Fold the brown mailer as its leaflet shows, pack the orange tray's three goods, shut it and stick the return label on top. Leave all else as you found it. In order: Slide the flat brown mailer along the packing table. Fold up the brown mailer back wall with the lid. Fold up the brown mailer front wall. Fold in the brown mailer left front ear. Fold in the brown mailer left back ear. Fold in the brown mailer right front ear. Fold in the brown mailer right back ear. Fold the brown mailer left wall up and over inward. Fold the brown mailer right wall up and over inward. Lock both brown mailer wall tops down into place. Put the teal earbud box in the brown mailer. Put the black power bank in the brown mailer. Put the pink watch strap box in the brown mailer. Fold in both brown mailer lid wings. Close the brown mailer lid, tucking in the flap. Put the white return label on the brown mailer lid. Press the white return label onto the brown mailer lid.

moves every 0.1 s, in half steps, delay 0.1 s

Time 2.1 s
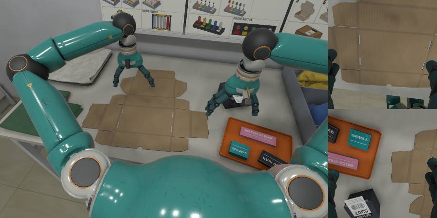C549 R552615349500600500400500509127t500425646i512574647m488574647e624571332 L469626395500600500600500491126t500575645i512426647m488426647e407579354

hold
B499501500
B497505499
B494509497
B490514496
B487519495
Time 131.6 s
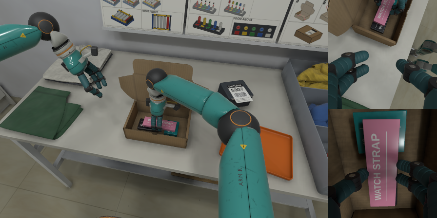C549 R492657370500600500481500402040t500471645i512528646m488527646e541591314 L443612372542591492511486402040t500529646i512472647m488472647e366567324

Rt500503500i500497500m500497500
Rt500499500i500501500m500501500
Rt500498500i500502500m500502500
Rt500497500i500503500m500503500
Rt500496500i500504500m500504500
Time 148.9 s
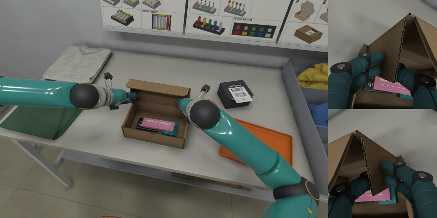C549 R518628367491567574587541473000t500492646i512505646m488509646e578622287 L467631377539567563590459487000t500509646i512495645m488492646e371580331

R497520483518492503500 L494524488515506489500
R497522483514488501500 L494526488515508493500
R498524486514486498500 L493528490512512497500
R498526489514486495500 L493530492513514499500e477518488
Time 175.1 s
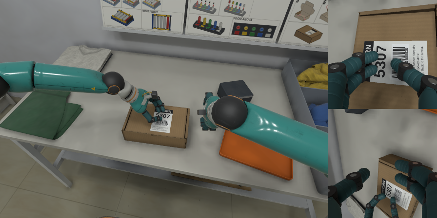C549 R536619353500577564500564423038t500472646i512527647m488527647e594582273 L494644368560579513487525404017t500520647i512486647m488485647e393572337

R521494508498496499500 L500532497t500497499
R502504501 L497528500
hold
L496518505
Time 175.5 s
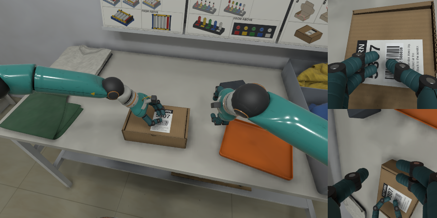C549 R541616355497578562503562422041t500471646i512528647m488528647e596580267 L494646367561578513487526404011t500514644i512486647m488485647e392573337

L496508505t500503501
L496494502
L495480494t500503502m500501500e499478494
L496480468t500502501
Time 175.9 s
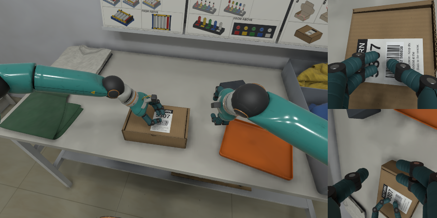C549 R541617356498579562503562421041t500471646i512528647m488528647e596581267 L494645367560579512487525404013t500516645i512486647m488485647e392573337

L493494448t500499500
L494516461
L497528483
L499532494
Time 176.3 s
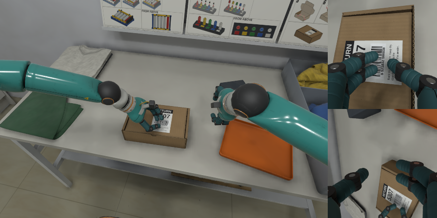C549 R541616355498579562503562422041t500471646i512528647m488528647e596580267 L492645359560579513487525404013t500516646i512486647m488486647e391567335

L500524500
L499524502t500502501
Lt500503501
hold
Lt500504502
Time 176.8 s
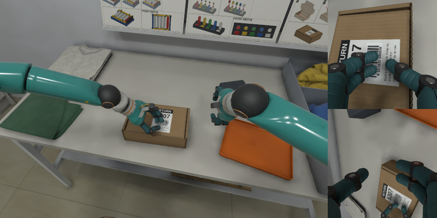C549 R541617355498579562503562422041t500471646i512528647m488528647e596580267 L493646358561578513487526404011t500513644i512486647m488485646e391568336

Lt500505502m500501501
hold
L499520502t500506503
L499502502m500501501
L499482502t500508503i500498500m500499501
L496462502
L492452501500500500500t500504500i500496500m500497500e487474488
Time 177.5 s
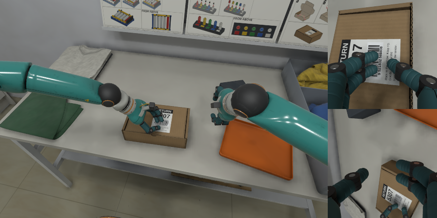C549 R541617356498579562503562421041t500471646i512528647m488528647e596581268 L492645358560579512487525404015t500518646i512486647m488485647e391568335

L478454503497498500500t500500499m500497500e475482487
L461456509493498502500i500497500m500496499e457492484
L441458513490496503500t500501499i500496500m500496500e444496479
L424458516490496503500t500502499m500496500e434496472
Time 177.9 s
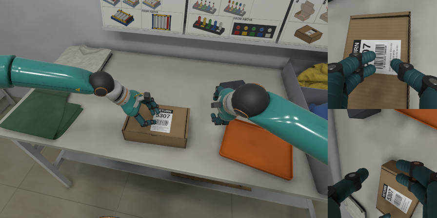C549 R541617355498579562503562421041t500471646i512528647m488528647e596581267 L487635359559580511488523403021t500521646i512482647m488482647e385564332

L407458516489494502500t500504499i500495500m500495500e429498465
L394462519485494504500t500503500e428504462
L383460524482492504500t500504500i500495500m500495500
L378468525482492504500t500504500i500496500m500496500
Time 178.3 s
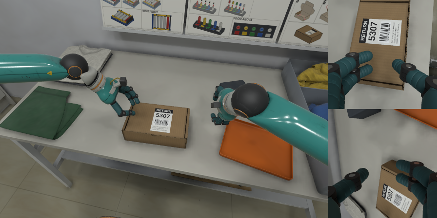C549 R541616355498578562503562422041t500471646i512528647m488528647e596580267 L467625363557582507492514401029t500524645i512477647m488477647e369564325

L376470523484492505500t500505500i500496500m500496500
R500500500 L385474522484494505500t500503500
L428484514489496502500e480498480
hold
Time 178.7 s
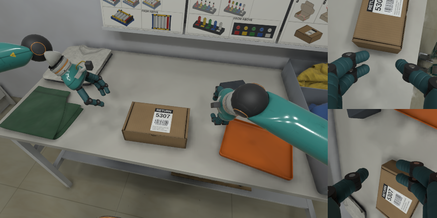C549 R541617355498579562503562422041t500471646i512528647m488528647e596580267 L441618369554584500498501400039t500529645i512473647m488473647e356566316

hold
L502502501
hold
hold
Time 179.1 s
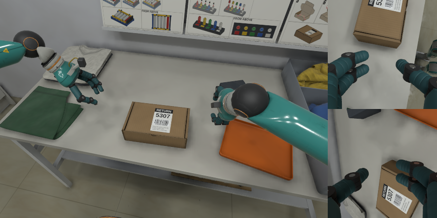C549 R541617355498579562503562421041t500471646i512528647m488528647e596580267 L438618369554584499498499400040t500529645i512472647m488472647e355565315

R498500499 L500502500
R498500496
hold
hold
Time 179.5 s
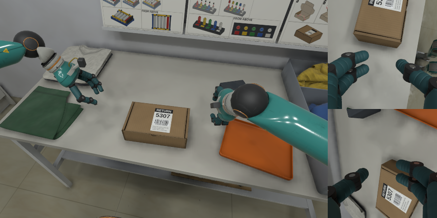C549 R541617355498579562503562421041t500471646i512528647m488528647e596580267 L438618369554584499498499400040t500529645i512472647m488472647e355565315

hold
hold
hold
hold
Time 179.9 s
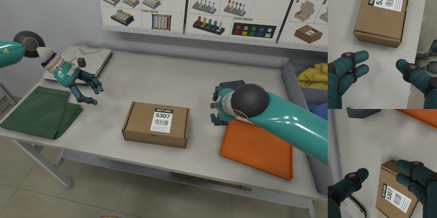C549 R541617355498579562503562421041t500471646i512528647m488528647e596580267 L438618369554584499498499400040t500529645i512472647m488472647e355565315

hold
hold
hold
hold
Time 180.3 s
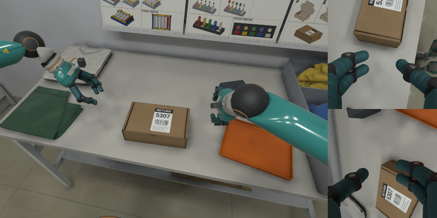C549 R541617355498579562503562421041t500471646i512528647m488528647e596580267 L438618369554584499498499400040t500529645i512472647m488472647e355565315

done
